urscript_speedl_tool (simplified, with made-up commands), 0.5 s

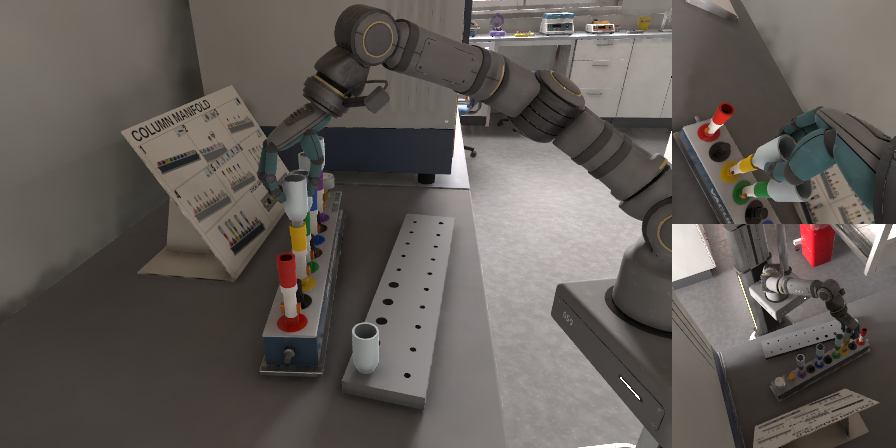R -65 225 559, 0 100 0, -97 0 -24, 25, tips 13 19 104, 20 57 105, 6 56 105. Base. Camera 431, -2 44 90, 100 4 0

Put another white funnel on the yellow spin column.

speedl(in_tool([-0.001, 0.002, 0.014, 0.00, 0.00, 0.00]), a=5)
rq_move(222)
set_thumb([0.000, 0.000, 0.000])
set_index([0.000, 0.000, 0.000])
set_middle([0.000, 0.000, 0.000])
set_base([0.000, 0.000, 0.000])
